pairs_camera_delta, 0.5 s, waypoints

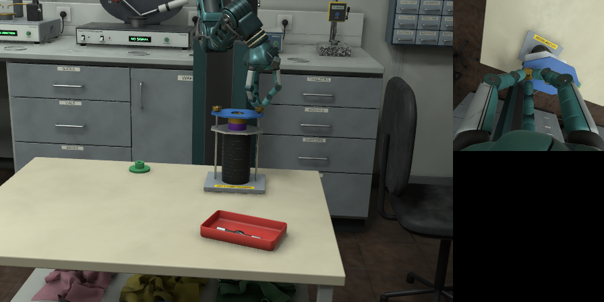R 90 -137 1627, -4 95 29, -98 -8 15, 15, tips 0 -15 153, 14 8 152, -14 8 152. Base. Camera 602, 3 -95 -30

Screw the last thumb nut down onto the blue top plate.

position x=+0 y=+0 z=+0 rotation rx=+0.8 ry=-13.8 rz=-4.5 grip=-2 thumb thumb_x=+0 thumb_y=+1 thumb_z=+0 index index_x=-1 index_y=-1 index_z=+0 middle middle_x=+1 middle_y=+0 middle_z=+0 | base forward=+0 left=+0 turn_left=+0.0
